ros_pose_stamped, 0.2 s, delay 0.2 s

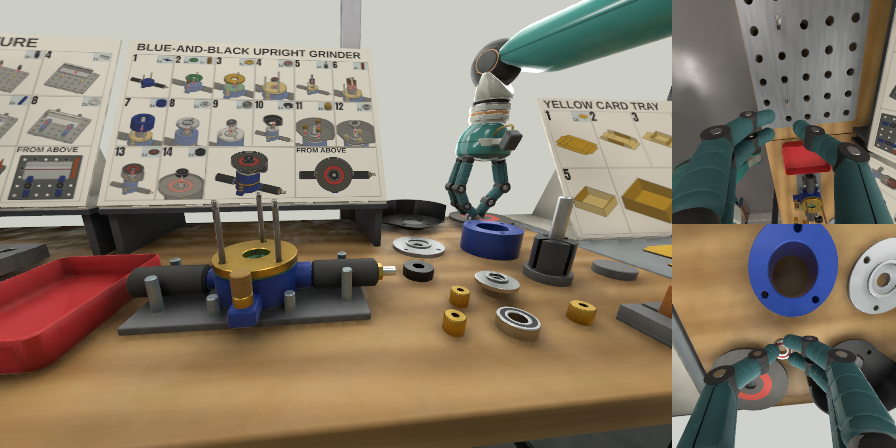R 603 -315 54, -1 0 -100, 10 100 0, 6, tips 0 -13 145, 12 7 145, -12 12 146. L 373 452 195, 0 0 -100, 98 -17 0, 19, tips 0 19 145, 12 -18 146, -12 -18 147. Base. Head -6 16. Camera 190 -10 148, 96 -10 -27, -11 -99 0
right_pose: {position: {x: 0.6034, y: -0.3153, z: 0.0535}, orientation: {x: -0.049, y: -0.999, z: -0.001, w: 0.004}}
right_gripper: {position: 0.0060}
right_thumb: {thumb_x: 0.0000, thumb_y: -0.0135, thumb_z: 0.1448}
right_index: {index_x: 0.0115, index_y: 0.0074, index_z: 0.1454}
right_middle: {middle_x: -0.0115, middle_y: 0.0120, middle_z: 0.1461}
left_pose: {position: {x: 0.3725, y: 0.4523, z: 0.1948}, orientation: {x: 0.766, y: 0.643, z: 0.002, w: 0.001}}
left_gripper: {position: 0.0192}
left_thumb: {thumb_x: 0.0000, thumb_y: 0.0186, thumb_z: 0.1451}
left_index: {index_x: 0.0115, index_y: -0.0177, index_z: 0.1465}
left_middle: {middle_x: -0.0115, middle_y: -0.0177, middle_z: 0.1467}
base: {forward: 0.0000, left: 0.0000, turn_left: 0.000}
head: {pan: -0.107, tilt: 0.276}

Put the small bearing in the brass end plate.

right_pose: {position: {x: 0.6016, y: -0.3120, z: 0.0694}, orientation: {x: -0.049, y: -0.999, z: 0.000, w: 0.004}}
right_gripper: {position: 0.0000}
right_thumb: {thumb_x: 0.0000, thumb_y: -0.0015, thumb_z: 0.1388}
right_index: {index_x: 0.0115, index_y: -0.0006, index_z: 0.1424}
right_middle: {middle_x: -0.0115, middle_y: 0.0025, middle_z: 0.1422}
left_gripper: {position: 0.0193}
left_thumb: {thumb_x: 0.0000, thumb_y: 0.0195, thumb_z: 0.1451}
left_index: {index_x: 0.0115, index_y: -0.0185, index_z: 0.1465}
left_middle: {middle_x: -0.0115, middle_y: -0.0176, middle_z: 0.1468}
base: {forward: 0.0000, left: -0.0001, turn_left: 0.000}
